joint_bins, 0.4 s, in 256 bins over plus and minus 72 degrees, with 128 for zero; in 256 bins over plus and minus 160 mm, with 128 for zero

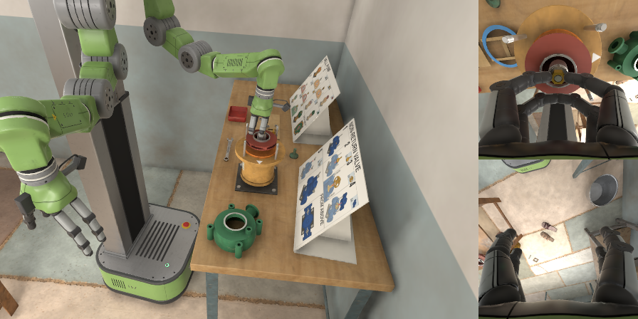R joints 73 -17 86 48 109 160 46, 204 -591 304, 0 0 -100, 99 -17 0, 126, tips 18 -74 147, 18 74 147, -18 74 147, -18 -74 147. L joints -23 0 58 49 126 142 -121, 495 12 213, -6 -1 -100, 1 -100 1, 16, tips 18 15 131, 18 -17 131, -18 -6 129, -18 5 129. Torso joints 831. Base. Camera 619 -922 836, -15 77 -62, 97 23 5

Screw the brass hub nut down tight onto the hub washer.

128 128 128 128 128 128 128 255 128 128 128 128 128 128 128 128 128 128 128 128 128 125 138 117 129 121 75 1 128 128 128 128 128 128 128 128 128 128 128 128 128 128 128 128
